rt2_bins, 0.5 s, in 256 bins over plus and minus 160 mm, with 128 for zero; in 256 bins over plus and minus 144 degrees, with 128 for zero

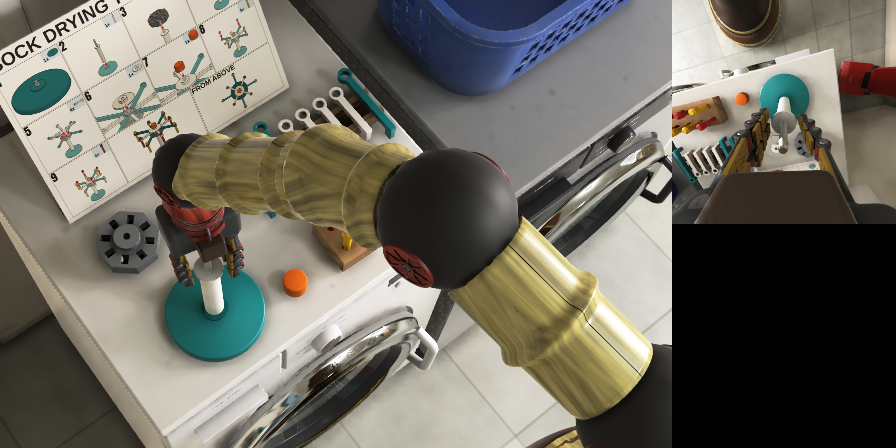R 659 0 191, -1 0 -100, 43 90 -1, 47. Base. Camera 253 343 1496, 22 -35 -91, -78 -62 5

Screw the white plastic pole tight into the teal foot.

0 128 128 128 128 128 135 192 128 128 128
